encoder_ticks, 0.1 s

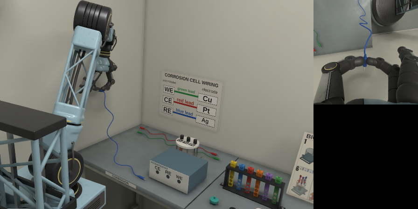R joints 9 20 38 92 -6 77 -131, 622 232 1161, -11 5 -99, -93 34 12, 2, tips 0 -15 158, 30 98 175, 0 10 160, -30 98 175. Torso joints 434. Base. Camera -601 -666 1597, 86 40 -31, 44 -90 5
2155,2270,2482,3097,1975,2921,558,2,0,-15,158,30,98,175,0,10,160,-30,98,175,434,0,0,2048

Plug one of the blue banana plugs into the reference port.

2153,2275,2477,3007,1977,3004,568,0,0,4,145,30,97,176,0,-20,137,-30,97,176,434,0,0,2048
